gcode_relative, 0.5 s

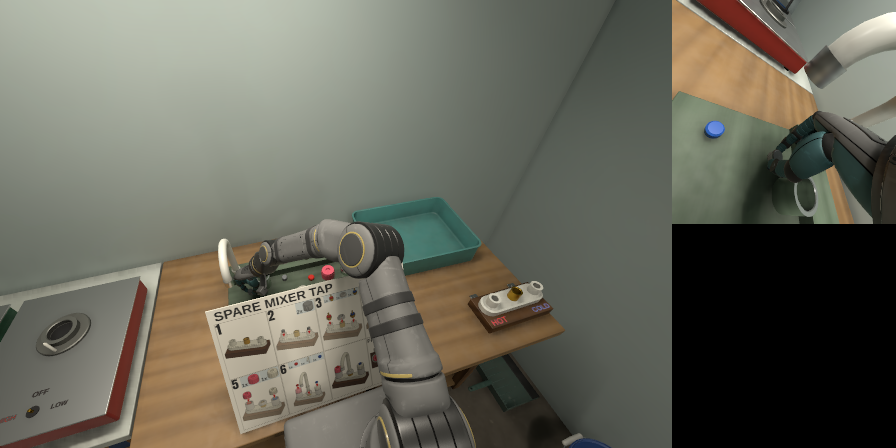R 553 233 46, -1 0 -100, 55 83 0, 5, tips 13 27 104, 13 51 105, 6 38 52. Base. Camera 20 134 759, 70 -22 -68, -30 -95 0

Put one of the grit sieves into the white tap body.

G91 G1 X-4.3 Y-70.9 Z88.1 A-0.1 B-0.2 C-9.4 S0.0
